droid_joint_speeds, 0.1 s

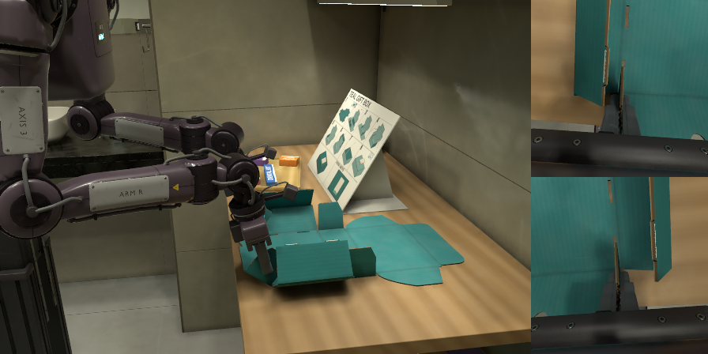R joints -9 9 -28 100 12 -75 16, 411 -102 51, 23 1 -97, 2 -100 -1, 2. L joints -12 10 -24 103 8 -75 19, 406 128 54, 24 0 -97, 2 -100 0, 2. Torso joints 933. Base. Camera 319 -960 556, 10 93 -34, 99 -12 -3

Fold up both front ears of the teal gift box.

[0.38, -0.44, 0.43, -0.44, -0.27, -0.72, -0.28, 1.00, 0.46, -0.39, 0.29, -0.46, -0.20, -0.77, -0.19, 1.00, 0.000, 0.000, 0.000, 0.00]
